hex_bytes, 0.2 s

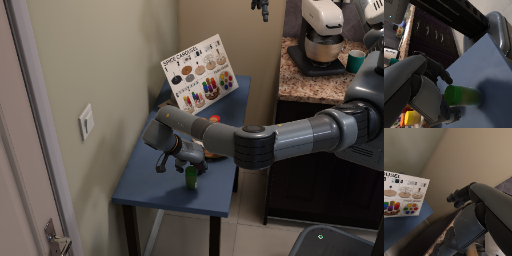R 238 637 1575, 0 100 0, -16 0 99, 96, tips 17 -13 122, 29 106 123, 6 107 125, -18 107 121. L -12 981 1127, -5 93 37, -99 0 -11, 29, tips 16 -15 123, 26 -78 125, 6 -43 75, -13 -40 67. Camera 1059, -1 59 81, 100 1 0

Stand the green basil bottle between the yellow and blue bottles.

7FF8008008008008000008008008008008008008008008008008008007FF800800800800800C6980C7B080080383D800800800800800800800
